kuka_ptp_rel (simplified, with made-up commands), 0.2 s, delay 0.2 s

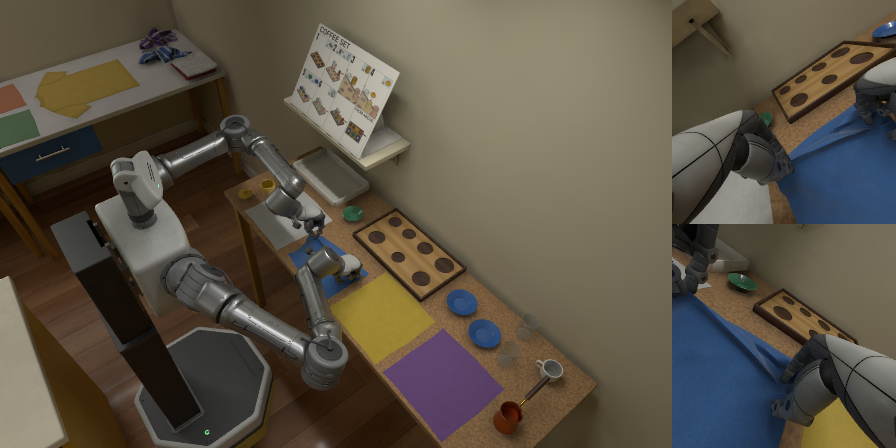R joints 39 78 -58 137 35 -65 79, 540 -287 17, -2 7 -100, 100 1 -2, 14, tips 15 29 134, 17 72 136, 7 47 80, -11 43 71. L joints 91 24 -75 100 -123 86 -84, 538 -116 84, -3 -7 -100, -100 2 3, 0, tips 18 -48 134, 17 -63 135, 7 -49 68, -11 -47 60. Torso joints 651. Base. Camera -70 -1057 1360, 40 54 -74, 79 -61 -1

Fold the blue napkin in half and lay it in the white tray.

R: PTP_REL {A1 -0.08, A2 -0.22, A3 -0.10, A4 -0.10, A5 -0.23, A6 -0.05, A7 0.04}
R: GRIP(14.2)
